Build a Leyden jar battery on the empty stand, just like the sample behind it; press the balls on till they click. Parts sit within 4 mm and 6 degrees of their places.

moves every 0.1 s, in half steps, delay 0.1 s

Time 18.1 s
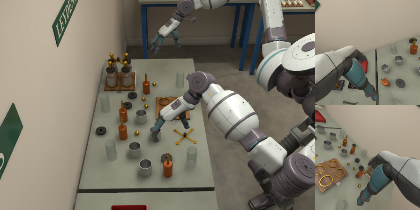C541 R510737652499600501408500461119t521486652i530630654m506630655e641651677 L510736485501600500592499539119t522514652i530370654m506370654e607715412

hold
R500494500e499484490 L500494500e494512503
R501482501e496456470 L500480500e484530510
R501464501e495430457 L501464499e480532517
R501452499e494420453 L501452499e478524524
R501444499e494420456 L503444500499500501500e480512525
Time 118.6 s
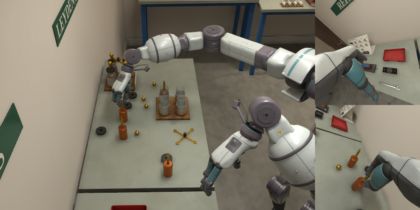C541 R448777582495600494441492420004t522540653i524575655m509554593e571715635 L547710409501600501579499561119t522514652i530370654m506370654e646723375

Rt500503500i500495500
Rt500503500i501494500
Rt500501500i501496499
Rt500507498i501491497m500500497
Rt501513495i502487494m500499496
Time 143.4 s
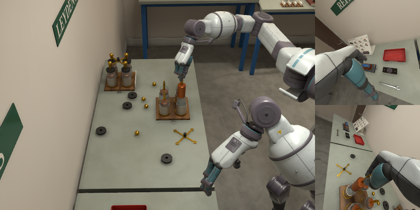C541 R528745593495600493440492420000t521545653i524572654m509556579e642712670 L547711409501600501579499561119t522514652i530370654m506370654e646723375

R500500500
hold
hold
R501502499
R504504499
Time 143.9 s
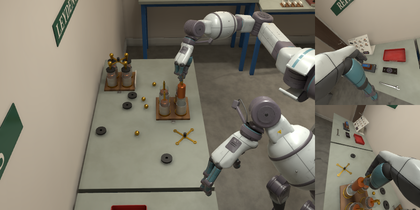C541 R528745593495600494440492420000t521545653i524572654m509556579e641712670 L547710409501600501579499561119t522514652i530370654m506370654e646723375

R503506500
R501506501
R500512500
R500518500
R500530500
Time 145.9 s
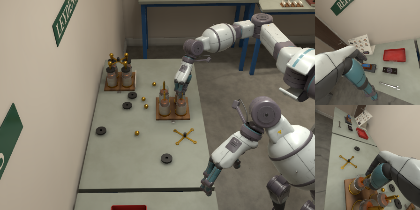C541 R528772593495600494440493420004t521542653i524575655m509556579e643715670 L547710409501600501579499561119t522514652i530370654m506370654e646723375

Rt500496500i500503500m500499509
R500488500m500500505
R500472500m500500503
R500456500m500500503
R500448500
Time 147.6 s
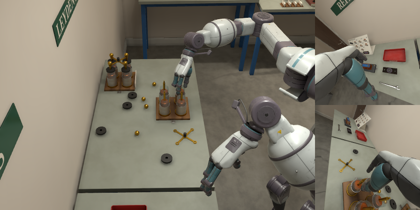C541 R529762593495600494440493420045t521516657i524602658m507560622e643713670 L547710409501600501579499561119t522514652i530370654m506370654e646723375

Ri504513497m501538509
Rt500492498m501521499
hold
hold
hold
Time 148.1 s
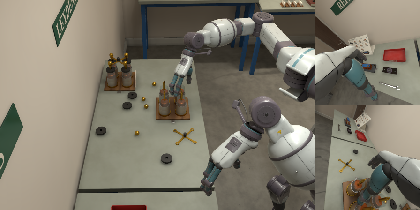C541 R529762593495600494440493420119t522486652i530629654m506628654e643713670 L547710409501600501579499561119t522514652i530370654m506370654e646723375

R482484504t500502500i500495501m500497500e480506497
R459470509501500499500t500505501i500492501m500493500e459504495
R426468516t500508501i500489501m500490500e432500490
R401480521503500497500t500510501i500490500m500490500e413492484
R388492525t500511500i500490500m500490500e400494477
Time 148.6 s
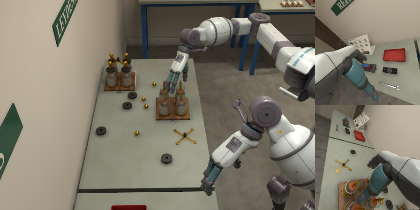C541 R521757595496600495440493420111t522491653i530621655m506624654e636713669 L547710409501600500579499561119t522514652i530370654m506370654e647722375

R386498523504500499500t499511500i500490500m500489500e403496474
R386506523t499510500i500489500m500489500e404498470
R389512523503500500500t500510500i500489500m500489500
R391526525504500499500t500511500i500496500m500489500
R389532523t500510500i500496500m500495500
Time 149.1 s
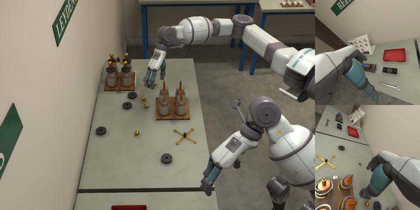C541 R492757601498600496441496420078t521508653i529604655m506607654e611712662 L547711409501600501579499561119t522514652i530370654m506370654e646723375

R393544522t500504500i500497500m500496500
R399554522504502501500t500503500
R406566521
R416578520504500501500t500499500
R428590517504500501500t500502500i500498500
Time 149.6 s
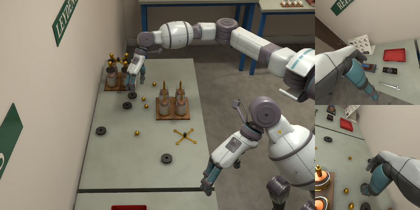C541 R466769606500600498441498420063t521517653i529599655m506600654e588712649 L547710409501600500579499561119t522514652i530370654m506370654e646723375

R442598514t501507500i500495500m500497500
R460600511503502500500t500502500i500499500m500499500
R477592508t500499500i500501500
R490570504
R497546503
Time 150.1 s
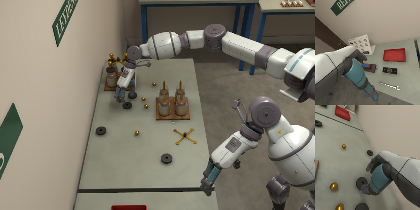C541 R452792609501600499440500420058t522519653i529597655m506598654e573715637 L547711409501600500579499561119t522514652i530370654m506370654e646723375

R500522500e497498497
Re497494500
R500500500
hold
hold
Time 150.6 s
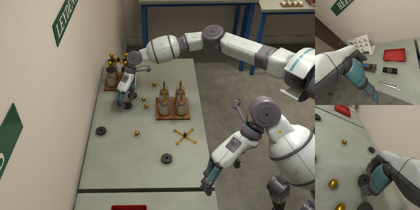C541 R452798610500600500440500420060t521518653i529598655m506598654e572715636 L547710409501600501579499561119t522514652i530370654m506370654e646723375

R501514501
R501526501
R501530501
R499524501
R500516500
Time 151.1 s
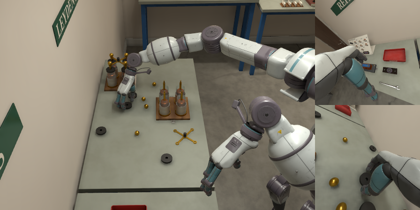C541 R452802610500600500440500420060t521518653i529598655m506598654e571716635 L547710409501600501579499561119t522514652i530370654m506370654e646723375

hold
hold
R500500500
hold
hold
Rt500503500i500496500m500497500
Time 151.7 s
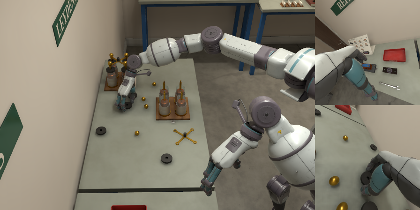C541 R452804610500600500440500420060t521518653i529598655m506598654e571717635 L547710409501600501579499561119t522514652i530370654m506370654e646723375

Rt500507500i500493500m500493500
Rt500510500i500495500m500490500
Rt500504500i500494500m500495500
Rt500499500i500498500m500501500
Rt500505499i500495499m500499499
Rt501512498i500493498m500498499
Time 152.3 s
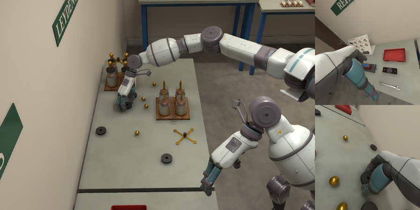C541 R452804610500600500440500420051t521521654i529593655m506592655e571717635 L547710409501600501579499561119t522514652i530370654m506370654e646723375

Rt501515498i500491498m500496499
R500496500
R500490500t501514498i500490499m500495499
R503472500
R510450502
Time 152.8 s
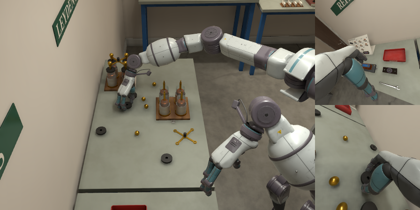C541 R452804610500600500440500420048t521523653i530592654m506592654e571716635 L547710409501600501579499561119t522514652i530370654m506370654e646723375

R527424505
R547406505
R565404507500498500500
R575408509e581490564
R583416509e584496558
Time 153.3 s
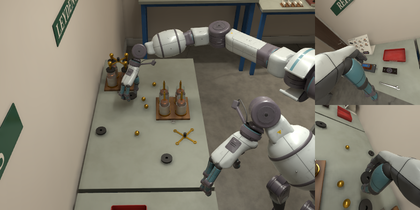C541 R461785611499600500440500420048t521523653i530592655m506591654e583712645 L547710409501600501579499561119t522514652i530370654m506370654e646723375

R589422509499500499500e585498554
R592428509e590496550
R596432510e587494544
R599436510e588496540
R600444509e590498536
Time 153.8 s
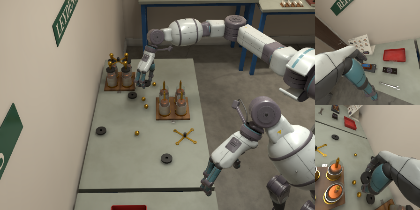C541 R483765613499600501440500420048t521523653i530592655m506591654e605711659 L547710409501600501579499561119t522514652i530370654m506370654e646723375

R595458509e581498530
R583476509e576498524
R555500505
R527520502
R506520497
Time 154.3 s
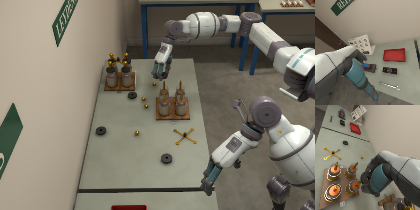C541 R505757616498600501440500420048t521523653i530592655m506591654e626711667 L547711409501600501579499561119t522514652i530370654m506370654e646723375

R500514500
hold
R501502501
hold
hold
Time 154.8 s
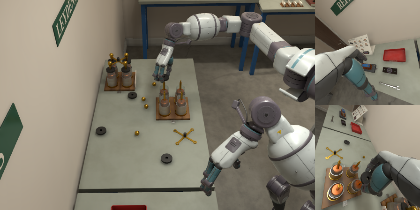C541 R506760616500600500441500420048t521523653i530592655m506591654e626711667 L547710409501600501579499561119t522514652i530370654m506370654e646723375

hold
R499508499
R500516497
R501524499
R501526499
R500522500
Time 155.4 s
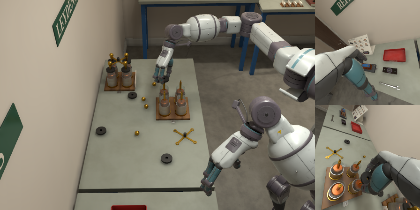C541 R506763615500600500441500420048t521523653i530592655m506591654e626711667 L547710409501600501579499561119t522514652i530370654m506370654e646723375

R500520500
R501524501
R501530501
R500532500
R500530500e500510500
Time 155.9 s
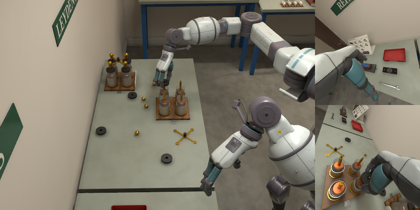C541 R506769615500600500441500420048t521523653i530592655m506591654e626711667 L547710409501600501579499561119t522514652i530370654m506370654e646723375

R500524500
R500518500t501511499i500492499m500497500
R500512500t500504500i500497500m500499500
R500508500t500499500i500501500m500501500
hold
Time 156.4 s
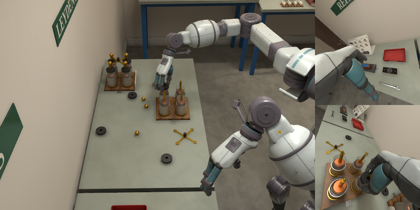C541 R506775615500600500441500420049t521523653i530592655m506592655e626713667 L547710409501600501579499561119t522514652i530370654m506370654e646723375

R500502500t500499500i500501500m500501500
Ri500501500m500501500
Rt500497500i500503500m500503500
Rt500495500i500505500m500505500
Rt500497500
hold
R500490500m500502500
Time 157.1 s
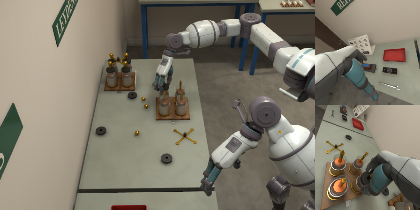C541 R506776615500600500441500420060t521517653i530598655m506597654e626713667 L547710409501600501579499561119t522514652i530370654m506370654e646723375

R499474501m500501500
R484468507
R462474515500502500500
R436494523500504500500
R415514529500506500500
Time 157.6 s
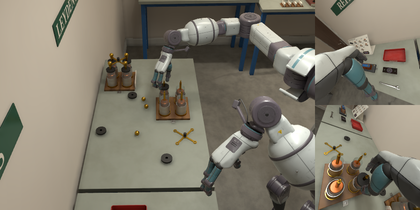C541 R503770617500600500440500420061t521517653i530598655m506599654e624712666 L547710409501600501579499561119t522514652i530370654m506370654e646723375

R405528533
R406536535501504499500
R409542535501506501500
R412548532501506501500
R415554532501506501500
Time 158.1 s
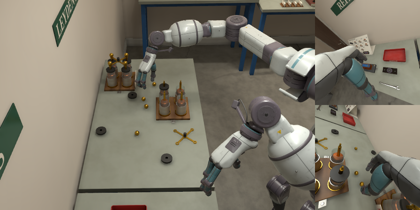C541 R480777625501600499437500422061t521517653i530599655m506599654e604712659 L547710409501600500579499561119t522514652i530370654m506370654e646723375

R419562531
R427566528503504503500
R443566522503504503500
R462558515
R481544510
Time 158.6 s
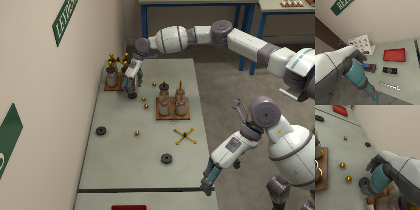C541 R461792632501600499434500425061t521517653i530599655m506599654e583714646 L547711409501600500579499561119t522514652i530370654m506370654e646723375

R493526504
R500512503501502501500
R500502500
hold
hold
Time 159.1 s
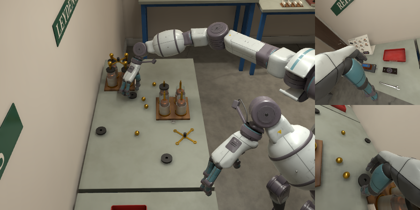C541 R459798634500600500433500425061t521517653i530599655m506599654e579715643 L547710409501600501579499561119t522514652i530370654m506370654e646723375

hold
R500514500
R500526500
R500532500
R500526500
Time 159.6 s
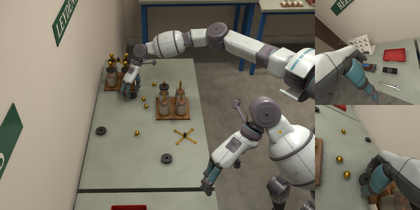C541 R458801633500600500434500425061t521517653i530599655m506599654e579715642 L547710409501600501579499561119t522514652i530370654m506370654e646723375

R500516500
R500506500
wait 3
Rt500504500i500496500m500496500
Rt500507500i500492500m500493500
R501500501t500510500i500494500m500490500
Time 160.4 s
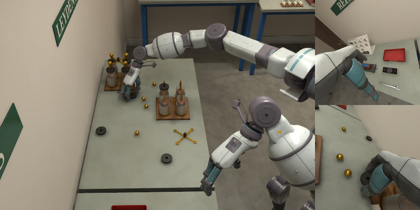C541 R458804633500600500433500425060t521518653i530598655m506598654e578716641 L547710409501600501579499561119t522514652i530370654m506370654e646723375

Rt500505500i500494500m500495500
Rt500501499i500497499m500500499
Rt501506499i500494499m500499499
Rt501513498i500492498m500497499
Rt501515497i500491498m500496499
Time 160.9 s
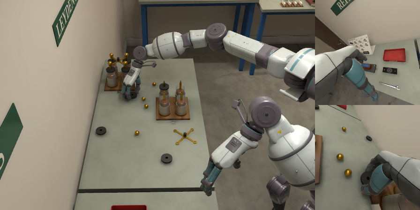C541 R459804633500600500433500425050t521522653i530591655m506592654e578715641 L547710409501600501579499561119t522514652i530370654m506370654e646723375

R500498500i499490498m500495499
R500490500t501514498
R500472500
R500448500
R511420497
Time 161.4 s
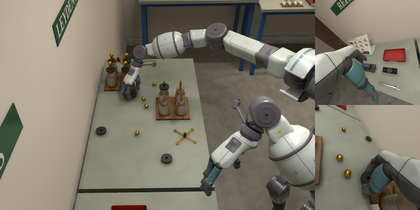C541 R458802633500600500433500425048t521523653i530591654m505592654e578715642 L547711409501600501579499561119t522514652i530370654m506370654e646723375

R524400493
R544394491e566498548 Le500498500
R558400486500498500500e573504550
R573410480
R581418478
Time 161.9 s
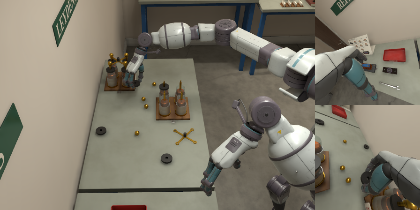C541 R466779632499600500434500425048t521523653i530591654m505592654e592714652 L547710409501600501579499561119t522514652i530370654m506370654e646723375

R588430476
R595436475
R600444474e587500536
R602450474e586504531
R607460472e591504529
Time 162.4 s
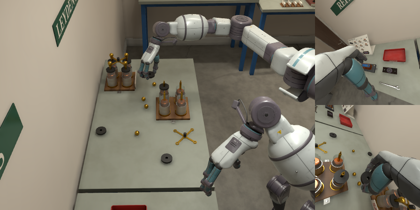C541 R489761626499600501434500425048t521523653i530591654m505592654e614713663 L547711409501600501579499561119t522514652i530370654m506370654e646723375

R608466471e590502524
R611476471
R611484471
R602502474
R587520478e578508509
